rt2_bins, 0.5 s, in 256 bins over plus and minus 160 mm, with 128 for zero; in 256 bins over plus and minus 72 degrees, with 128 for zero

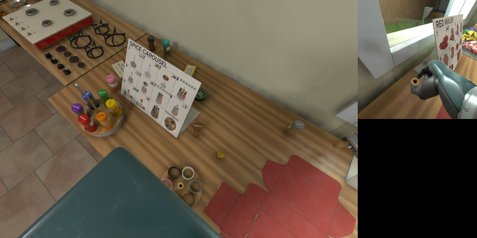R 741 -323 119, 44 18 -88, 39 -92 0, 8, tips 15 31 124, 15 65 125, 7 43 64, -9 41 57, -21 41 52. Base. Head 40 60. Camera 107 38 740, 38 32 -87, 64 -77 0

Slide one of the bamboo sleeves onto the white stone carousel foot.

0 84 202 171 128 128 155 255 129 128 128 128 128 128 128 129 127 128 130 127 128 129 127 128 128 128 128 128
